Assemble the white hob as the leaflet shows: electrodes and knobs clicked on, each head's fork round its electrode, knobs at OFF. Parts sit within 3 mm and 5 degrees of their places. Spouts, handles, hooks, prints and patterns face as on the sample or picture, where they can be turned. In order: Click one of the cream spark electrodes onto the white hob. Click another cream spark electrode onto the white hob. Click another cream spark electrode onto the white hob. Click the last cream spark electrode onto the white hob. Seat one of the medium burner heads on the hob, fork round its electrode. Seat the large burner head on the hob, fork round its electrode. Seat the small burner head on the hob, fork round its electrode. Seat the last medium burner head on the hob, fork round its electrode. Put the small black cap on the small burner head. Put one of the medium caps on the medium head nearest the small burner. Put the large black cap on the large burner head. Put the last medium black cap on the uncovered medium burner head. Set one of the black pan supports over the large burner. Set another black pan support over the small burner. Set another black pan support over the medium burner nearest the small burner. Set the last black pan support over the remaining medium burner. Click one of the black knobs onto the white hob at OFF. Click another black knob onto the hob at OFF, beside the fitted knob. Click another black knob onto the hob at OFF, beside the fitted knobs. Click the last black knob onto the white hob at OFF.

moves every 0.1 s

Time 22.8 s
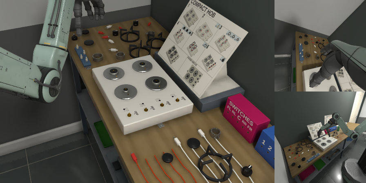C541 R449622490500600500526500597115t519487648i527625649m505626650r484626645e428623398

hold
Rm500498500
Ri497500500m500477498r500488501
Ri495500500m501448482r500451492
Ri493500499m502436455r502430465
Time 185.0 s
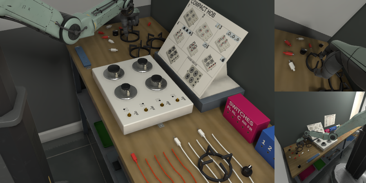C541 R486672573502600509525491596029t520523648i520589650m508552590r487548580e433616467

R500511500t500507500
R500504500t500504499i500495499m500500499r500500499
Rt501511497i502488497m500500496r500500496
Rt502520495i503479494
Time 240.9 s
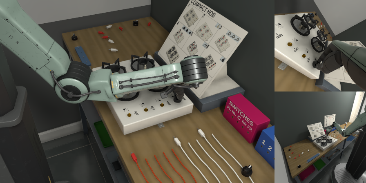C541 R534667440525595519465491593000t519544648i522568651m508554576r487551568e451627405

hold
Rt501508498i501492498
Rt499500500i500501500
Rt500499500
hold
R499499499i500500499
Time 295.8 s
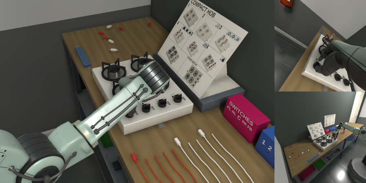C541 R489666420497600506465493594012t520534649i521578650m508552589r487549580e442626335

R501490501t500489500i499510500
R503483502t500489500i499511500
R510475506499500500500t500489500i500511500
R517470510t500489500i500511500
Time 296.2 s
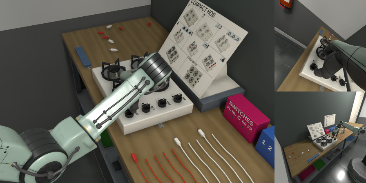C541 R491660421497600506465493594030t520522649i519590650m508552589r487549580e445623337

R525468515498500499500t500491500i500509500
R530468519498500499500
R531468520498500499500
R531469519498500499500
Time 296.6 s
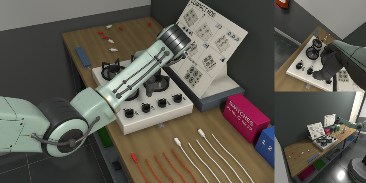C541 R502646428498600503465496594045t520512649i519600650m508552589r487549580e457607347

R526474516498500498500
R520479512
R512488507
R506494503500501499500
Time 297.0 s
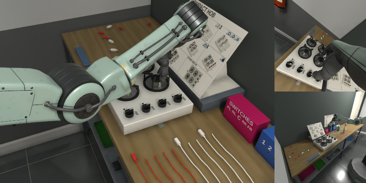C541 R513636434499600500465499594045t520512649i519601650m508552589r487549580e464592353

hold
hold
hold
hold
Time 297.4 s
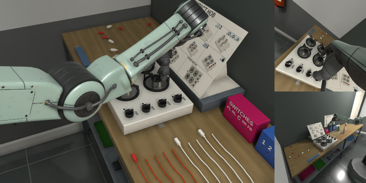C541 R514635434500600500466500594045t520512649i519601650m508552589r487549580e464592353

R500500500
hold
hold
hold
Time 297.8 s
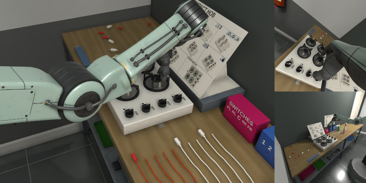C541 R514635434500600500466500594045t520512649i519601650m508552589r487549580e464592353

hold
hold
hold
hold
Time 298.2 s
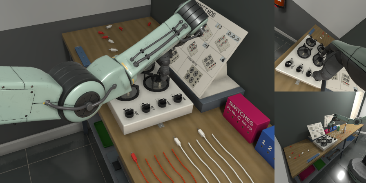C541 R514635434500600500466500594045t520512649i519601650m508552589r487549580e464592353

done
